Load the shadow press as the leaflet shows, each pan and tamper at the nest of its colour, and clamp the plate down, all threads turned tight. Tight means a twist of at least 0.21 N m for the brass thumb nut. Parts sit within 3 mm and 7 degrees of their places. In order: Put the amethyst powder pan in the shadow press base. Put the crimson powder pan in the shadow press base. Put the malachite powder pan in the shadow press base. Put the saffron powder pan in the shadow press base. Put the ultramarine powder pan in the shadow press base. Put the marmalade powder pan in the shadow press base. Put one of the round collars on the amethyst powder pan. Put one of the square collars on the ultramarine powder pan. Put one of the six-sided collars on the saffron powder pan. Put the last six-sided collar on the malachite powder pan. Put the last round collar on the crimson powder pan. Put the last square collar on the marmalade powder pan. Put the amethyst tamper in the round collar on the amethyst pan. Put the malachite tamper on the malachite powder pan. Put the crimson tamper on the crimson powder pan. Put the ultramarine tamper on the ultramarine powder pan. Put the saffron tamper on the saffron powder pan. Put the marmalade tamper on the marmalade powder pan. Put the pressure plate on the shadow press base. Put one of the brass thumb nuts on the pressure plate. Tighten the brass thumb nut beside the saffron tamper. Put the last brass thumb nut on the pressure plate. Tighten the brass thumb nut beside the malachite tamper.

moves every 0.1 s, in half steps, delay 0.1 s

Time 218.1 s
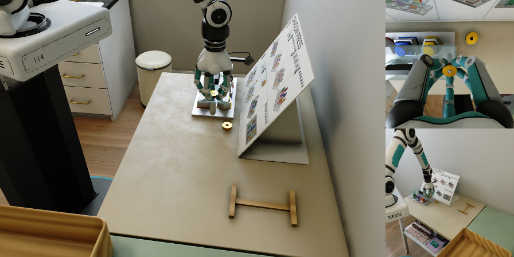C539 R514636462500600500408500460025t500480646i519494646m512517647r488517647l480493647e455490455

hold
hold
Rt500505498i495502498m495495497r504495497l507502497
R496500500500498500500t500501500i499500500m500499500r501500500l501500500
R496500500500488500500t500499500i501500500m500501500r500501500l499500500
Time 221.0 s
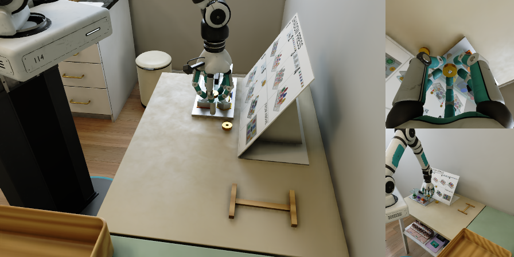C539 R513636462500600500506500600036t500474646i525492647m515521647r485521647l475492647e455490455

R497498501500400500500
R497498501498400499500
R498496499498402499500
R498496499500402500500
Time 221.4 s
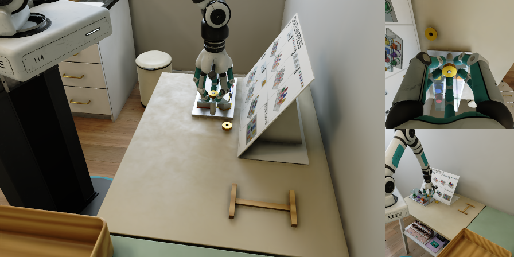C539 R513636462500600500442501582036t500474646i525492647m515521647r485521647l475492647e455490455

R498498499500400500500
R496500498500400500500
R496498498500428500500
R498498499500468500500
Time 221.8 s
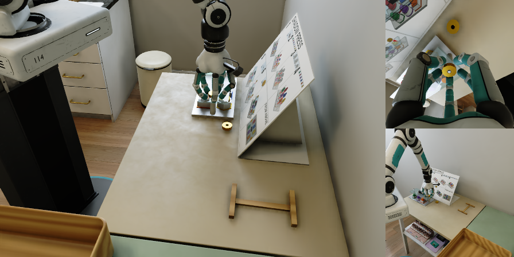C539 R513636462500600500402500521036t500474646i525492647m515521647r485521647l475492647e455490455

hold
R497498501
Rm500499500r501499500
Rt500503500i497501500m498497500r503497500l504501500
R498494499t500507500i493502500m496494500r505494500l507502500
R498494499503528499500t500510500i490503500m494492500r504495500l510503500
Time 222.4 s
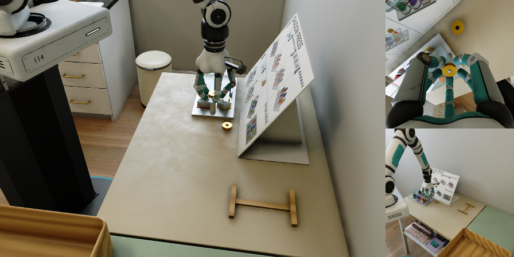C539 R513636462500600500401500514033t500475646i524492647m515520647r486519647l477492647e455489455

R498496499503570499500t500505500i495502500m496495500r504495500l505502500
R496498498500594500500t500502499i498501499m497498498r502496498l503501498
R496500500499602502500t500504497i494502496m494493495r505492495l508502495
R497500501500602500500t500508495i489504493m492490492r508488492l513503492
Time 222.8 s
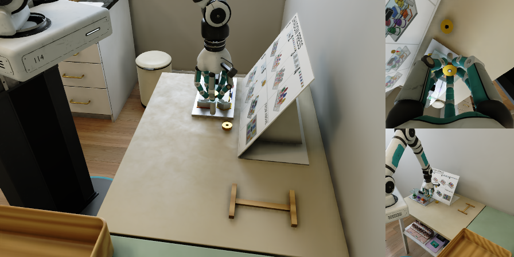C539 R513635462500600500423500563027t500478648i520493647m513517648r488518648l479494648e455489455

R498498499500602500500t500510494i488505493m491489492r508488492l514503492
R498498499500602500500t500509495m492490493l513503493
R498498499500602500500
R496496498500602500500
